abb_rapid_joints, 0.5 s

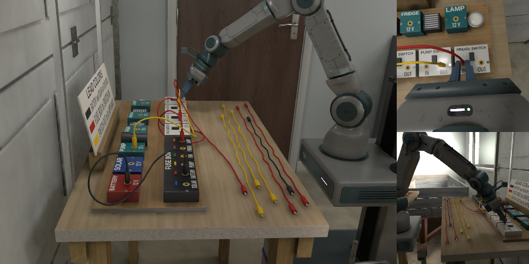R joints 38 25 11 102 27 26 -51, 618 -239 850, 57 0 -82, 1 -100 0, 11. Torso joints 330. Base. Camera 672 1223 1266, -8 -93 -36, -100 7 3
MoveAbsJ [37.8,24.5,11.2,102.2,27.3,25.5,-51.3], vmax, fine, tool0;
g_MoveTo 10.8;
Set_torso [329.7];
Set_base [0.0,0.0,0.0];

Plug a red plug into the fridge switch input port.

MoveAbsJ [38.1,25.5,11.7,102.7,27.7,24.2,-52.0], vmax, fine, tool0;
g_MoveTo 0.0;
